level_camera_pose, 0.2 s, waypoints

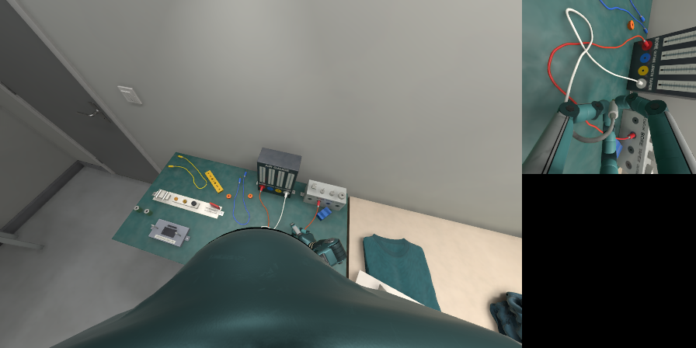R 158 824 234, -24 64 73, 49 -57 66, 5, tips 0 -7 148, 17 10 150, -5 3 148. Base. Camera 1713, 0 83 55, 100 0 0
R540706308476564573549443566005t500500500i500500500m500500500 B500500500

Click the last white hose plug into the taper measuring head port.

R548702311485559579560442554000t500511495i482490490m514492491
